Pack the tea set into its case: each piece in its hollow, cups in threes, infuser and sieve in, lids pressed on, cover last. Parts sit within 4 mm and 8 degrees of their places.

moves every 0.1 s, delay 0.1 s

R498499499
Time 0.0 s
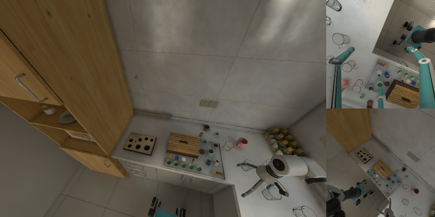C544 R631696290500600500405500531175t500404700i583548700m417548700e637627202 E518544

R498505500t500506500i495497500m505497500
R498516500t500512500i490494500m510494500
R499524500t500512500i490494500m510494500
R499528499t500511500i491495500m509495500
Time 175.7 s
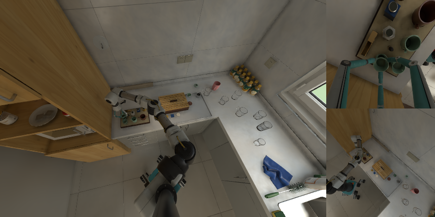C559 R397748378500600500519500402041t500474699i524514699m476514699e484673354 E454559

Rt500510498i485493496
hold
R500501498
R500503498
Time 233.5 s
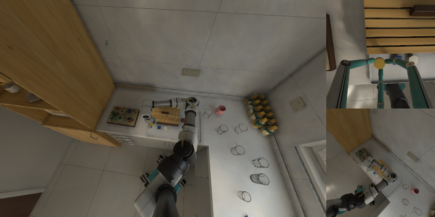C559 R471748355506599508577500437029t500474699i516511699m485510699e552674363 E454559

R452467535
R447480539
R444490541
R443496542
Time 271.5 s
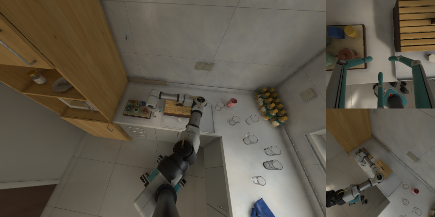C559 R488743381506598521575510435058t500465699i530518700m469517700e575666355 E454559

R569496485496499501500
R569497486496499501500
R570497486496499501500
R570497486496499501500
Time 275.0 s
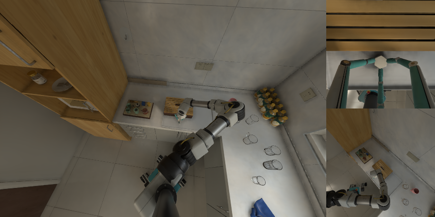C559 R543764370502599510579505439033t500475698i520515698m485510697e605640327 E454559

R497464500500507500500i482482492
R494454501500514500500i482481492e506494488
R485449504500520500500e504500494
R477450507500524500500
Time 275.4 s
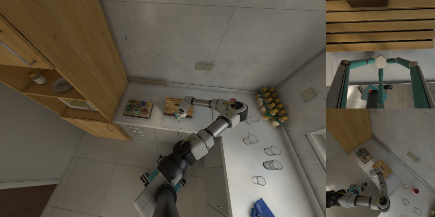C559 R542753371503599510573505432033t500475698i521515698m485510697e607638324 E454559

R467457512500525500500
R459465515500526500500i482480492m513491495
R452476518500526499500
R448484520500526499500
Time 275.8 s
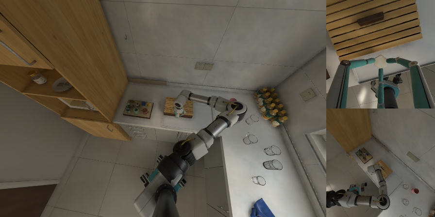C559 R532740375505599509552505415033t500475698i521514698m485509697e603643331 E454559

R446491521500526500500
R445496521500526500500
R445498520500526500500t500518495i482479492m511491496
R445499520500526500500
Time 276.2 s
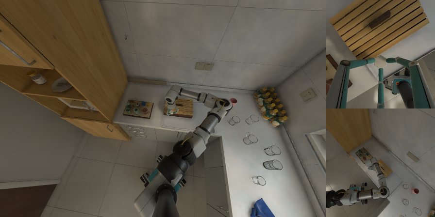C559 R516737381508600506526504404033t500474698i522514698m486509697e590656345 E454559

R445500520500526500500
R445500520501526500500
R445499520501526500500e444525528
R446499520501526499500
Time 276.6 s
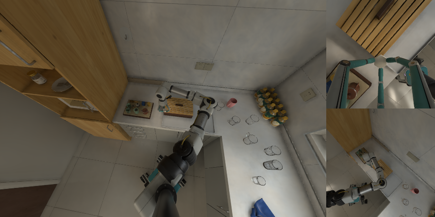C559 R499738388509600504498504400033t500474698i522513699m486509697e573666356 E454559

R446499520501526500500
R446500520501526500500
R446500520501526500500i482479492m510491496
R446500520501526500500
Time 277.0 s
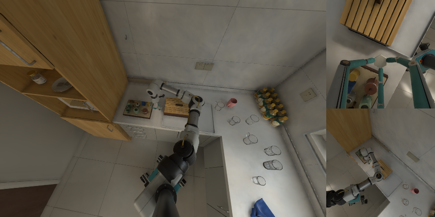C559 R482738395510599501469504405033t500474698i522513699m486509697e555672362 E454559

R445499521501525500500
R446499521501525500500
R446499520501526500500m509492497
R446500520501526500500
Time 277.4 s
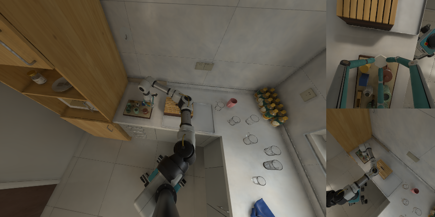C560 R465738402510599498444504417033t500474698i523512699m486508697e535674365 E454559

R446500520501526500500
R446499521501526500500
R446500521501526500500
R447501520502525500500
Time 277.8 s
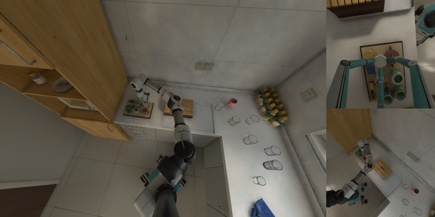C560 R448739408510599494423504437033t500474698i523512699m485508697e514673364 E454559

R452505518502524500500
R457509516502522500500
R466514512501518500500i481479491m508492497
R477518507
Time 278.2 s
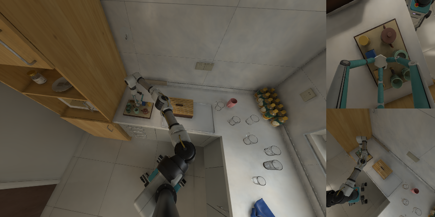C560 R433741415508599492409504459033t500474698i523512699m485508697e490667358 E454559

R488517502502506500500
R496511499
hold
R502501498
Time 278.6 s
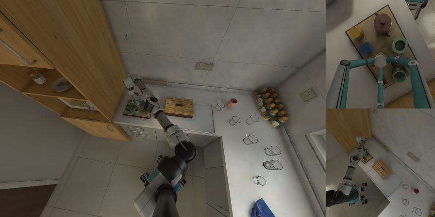C559 R428746417508599492406505466033t500474698i523512699m485508697e480664353 E454559

hold
hold
hold
R502500494500498500500
R502502492500497500500t501518495m507493497
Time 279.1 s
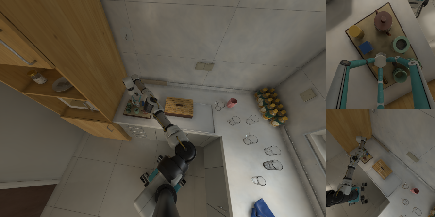C559 R428747417508599493406505466033t500474698i523512699m485508697e480664353 E454559

R502504492
R503504494
R502506495
R501508496
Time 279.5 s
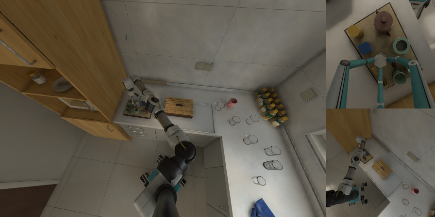C559 R428749416508599493407505463033t500474698i523512699m485508697e482666354 E454559

R501509496
R501508496
R502507496
R502508496
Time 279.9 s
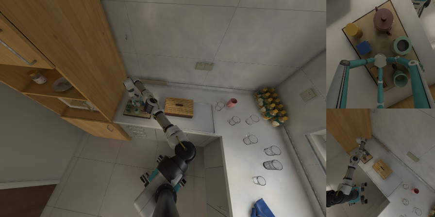C559 R428751417508599493407505463033t500473698i523512699m485508697e478665352 E454559

Re500504498
R503506496e503505500
R503502496t501519495m505495498
R503498496
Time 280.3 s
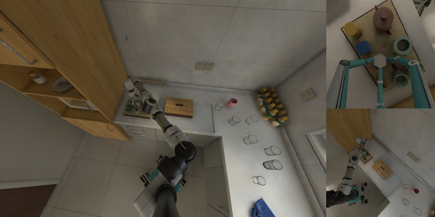C559 R428752417508599493407505463033t500473698i523511698m486507696e478665352 E454559

R503495496
R503493496
R503492496
R502491496
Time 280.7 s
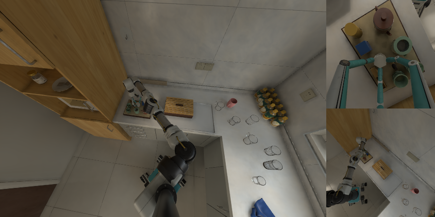C559 R428751416508599493407505463033t500473698i523511698m485507696e481666353 E454559

hold
hold
R502496496t501520495m504495499
hold
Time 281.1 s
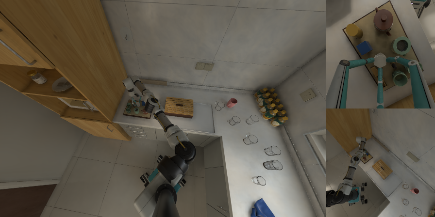C559 R428750416508599493407505463033t500473698i523511698m485507697e481666353 E454559

hold
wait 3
R503502496
R503505496
R503505496
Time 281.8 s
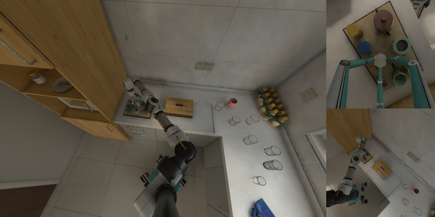C559 R428750416508599493407505463033t500473699i522512698m485507697e481666353 E454559

hold
R502500496
hold
hold
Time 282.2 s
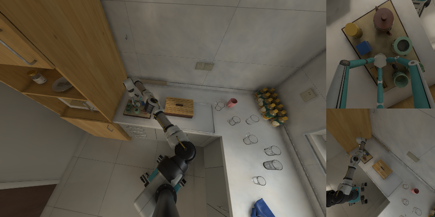C559 R428751416508599493407505463033t500473699i522512698m485507697e480666353 E454559

hold
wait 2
Rt501510498i491490497m502498499
Rt500499500i500500501m500501500
Ri501500500m499501500
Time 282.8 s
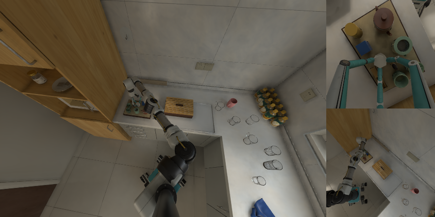C559 R428751416508599493407505463034t500473699i523512699m484506697e480666353 E454559

Rt500498500i501500500m498501500
Rt500498500i501500499m498501500
Rt500498500i502501500m497501500
Rt500494500i505503500m490506501
Rt500496501i505503501m489508502
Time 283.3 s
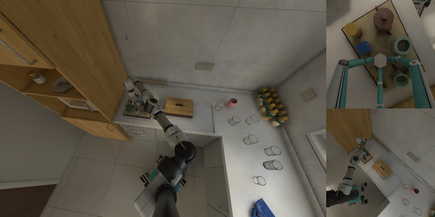C559 R428752416508599493407505463044t500468699i527514699m479509697e480666353 E454559

Rt500498501i503502501
Ri501501500m496504501
R503491496
R505479495
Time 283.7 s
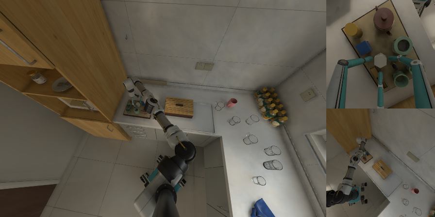C559 R428751416508599493407505463055t500466700i530517699m471517699e480666353 E454559

R513471495500497501500
R527470494500494501500
R539475492500490501500
R551480491501487501500
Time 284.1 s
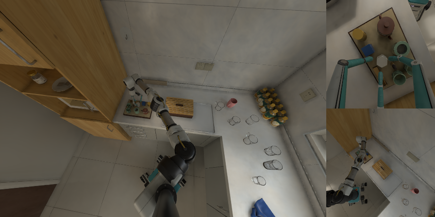C559 R434743416508600494409504459055t500466700i530517699m471517699e497670360 E454559

R560485490501484501500
R567488489500482501500
R571491489500481501500
R571492489500481501500
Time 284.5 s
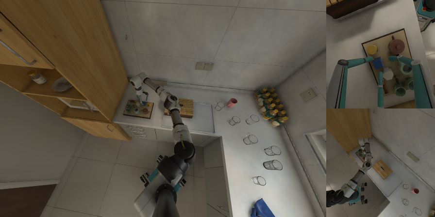C559 R454739413507600497418504443055t500466700i530517699m471517699e523674365 E454559

R572493490500481502500
R572493490500482502500
R572492490499482501500
R572492490499481501500
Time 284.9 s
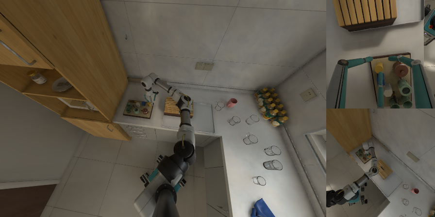C560 R476738411505600499431503428055t500466700i530517699m471517699e547673364 E454559

R572492490499481501500
R572493491500481502500
R572492491500481502500
R572492491500481502500
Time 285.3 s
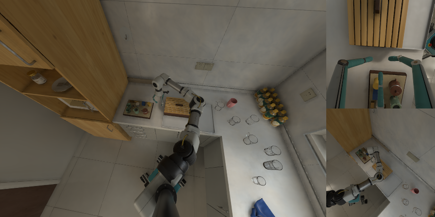C560 R498736409503600500448502415055t500466700i530517699m471517699e569668357 E454559

R572492491500481501500
R572492491499482501500
R572492491499482501500
R571492491499482502500
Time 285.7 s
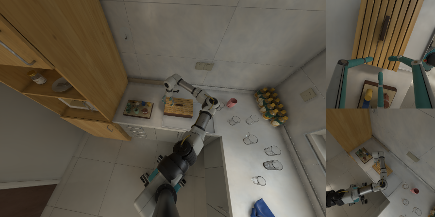C560 R520734406502600501466501406055t500466700i530517699m471517699e587658348 E454559

R569493491499482502500
R559497492500485502500
R546504494500489501500e521479477
R529506496e512492487
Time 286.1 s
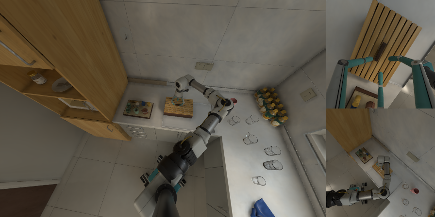C559 R540734405500600500483500401055t500466700i530517699m471517699e598647337 E454559

Re505497494
R506501498
hold
hold
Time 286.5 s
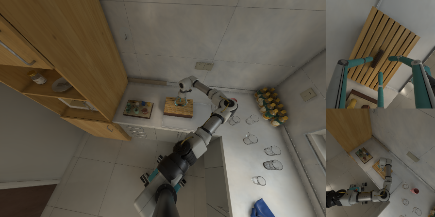C559 R544735404500600500485500401055t500466700i530517699m471517699e599645335 E454559

hold
R498508499t500502499i499500500m501500500
R497517500500499500500m501499500
R497524500t500510498i488494498m512493498
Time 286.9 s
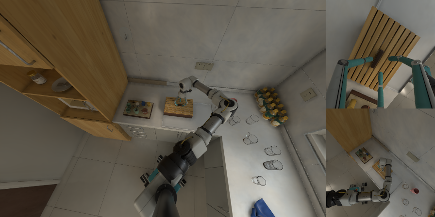C559 R543737404500600500485500401054t500468699i529517699m471517699e599646336 E454559

R498524500t500501500i499499500m501499500
R499521499t500504500i494497499m506497499
R500517498t500497501i503502501m496503501
R500511498
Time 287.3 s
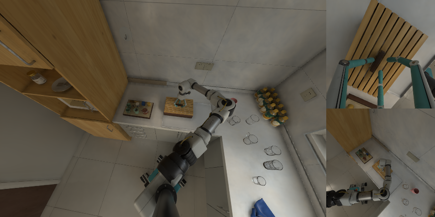C559 R543744404500600500486500401042t500472699i523514698m477513699e598647337 E454559

R500505499
hold
hold
hold
Rt500504500i496498500m504498500
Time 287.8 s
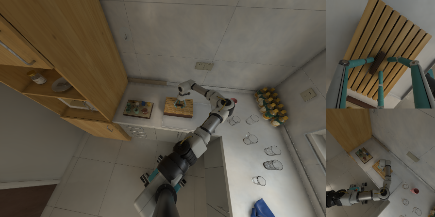C559 R543746404500600500486500401047t500470699i526515699m474515699e598648338 E454559

hold
Rt500504500m504497500
Rt500504500i497498500m504497500
Rt500504500i497498500
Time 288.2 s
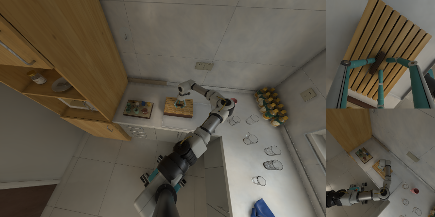C559 R543746404500600500486500401037t500475699i521513699m479512699e598648338 E454559

Rt500504500i497498500m504498500
Rt500499500i497498500m504498500
Ri497498500m504498500
Ri497498500m504498500
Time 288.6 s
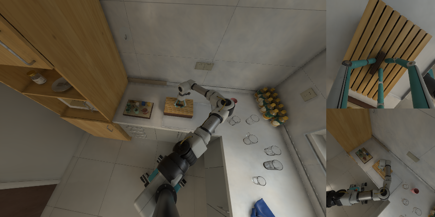C559 R543746404500600500486500401030t500475699i517510699m484509699e598648338 E454559

Ri497498500m504498500
Ri497498500m504498500
Ri497498500m504498500
Ri497498500m503498500
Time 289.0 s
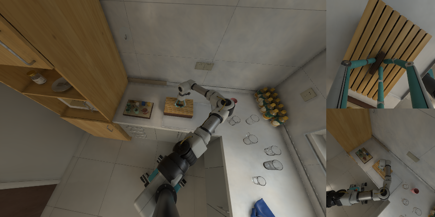C559 R543746404500600500486500401023t500475699i514508699m489507699e598648338 E454559

Ri497498500m503498500
Ri497498500m503498500
Ri497498500m503498500
Ri497498500m504498500
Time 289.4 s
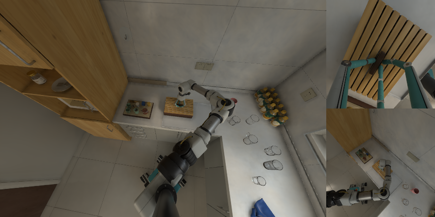C559 R543746404500600500486500401017t500475699i510505699m493505699e598648338 E454559

Ri497498500m504498500
Ri497498500m504498500
Ri497499500m503498500
Ri496499500
Ri496498500
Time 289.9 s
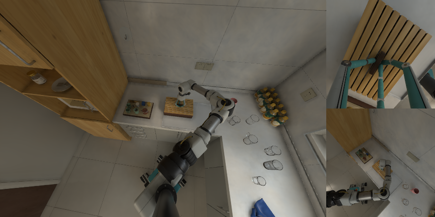C559 R543746404500600500486500401012t500475699i506503700m496502700e598648338 E454559

Ri495498500
Rt500508498i491495496m510495496
Rt500502500i497499499m502500499
Rt500502500i494498498m506498498
Rt500514496i479489490m521490490
Rt500527490i465481480m535481480
Rt500532487i460479474m540479474
Ri460479474m540479474
Ri460479475
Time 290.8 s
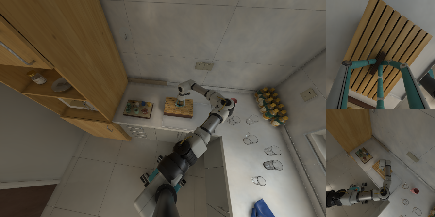C560 R543746404500600500486500401005t500480698i503500699m497500699e598648337 E454559

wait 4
R499497498
hold
hold
R500487498
R499476499
R493458499t500529489
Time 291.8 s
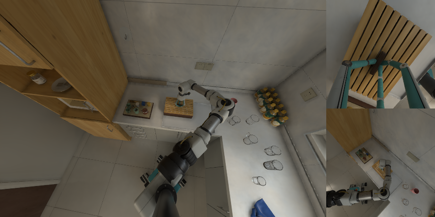C560 R543744404500600500486500401005t500480697i503501699m497501699e598647337 E454559

R485445498
R469442498
R455447498
R440459498
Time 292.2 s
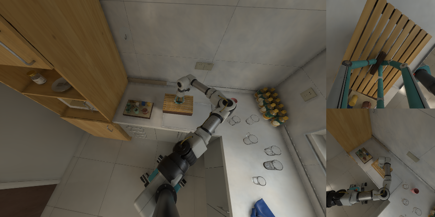C559 R535728404500600500486500401005t500480697i503501699m497501699e596648339 E454559

R431472498
R426482497e455534537
R424489497500501500500e449532536
R423492497e445527534
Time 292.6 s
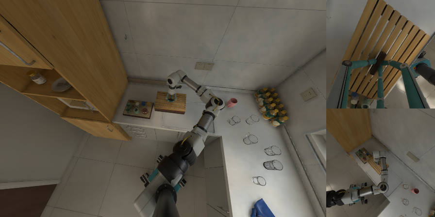C560 R513722404500600500486500401005t500480697i503501699m497501699e583659349 E454559

R422494497
R422495497
R422494497
R423494497
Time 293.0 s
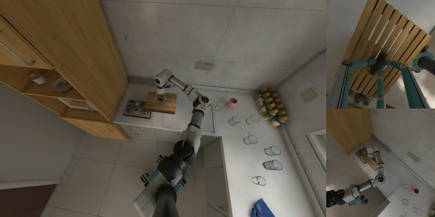C560 R489721404500600499485499401005t500480697i503501699m497501699e564667359 E454559

R423494497
R423494497
R423495497
R423495497
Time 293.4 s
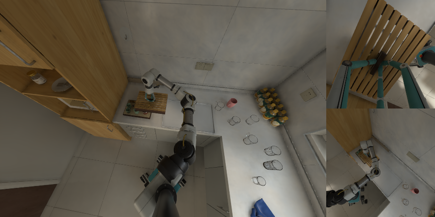C560 R465720403500600499485499401005t500480697i503501699m497501699e542670365 E454559

R423495497
R424495497
R428497496501501500500
R444505497
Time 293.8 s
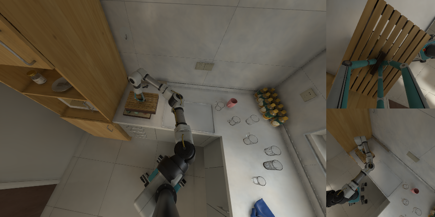C560 R441720403500600499485499401005t500480697i503501699m497501699e519669365 E454559

R462513497
R481512498
R492507498
hold
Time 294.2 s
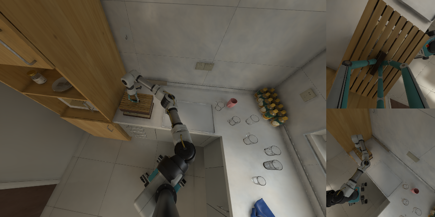C560 R432724403501600499484499401005t500480697i503501699m497501699e511669364 E454559

R499498497501500501500
hold
hold
R499506498500500501500
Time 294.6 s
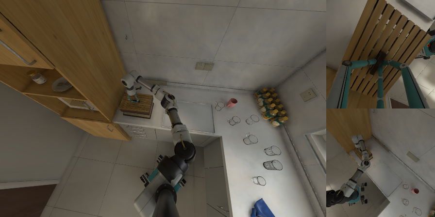C560 R432725403500600500484500401005t500480697i503501699m497501699e511669364 E454559

R498515497
R497523497499500502500
R498526497
R499524497
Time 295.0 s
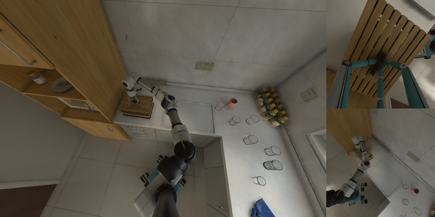C560 R431731403498600499484498401005t500480697i503501699m497501699e511673363 E454559

R500521498
R500516498
R500511498
R500506499
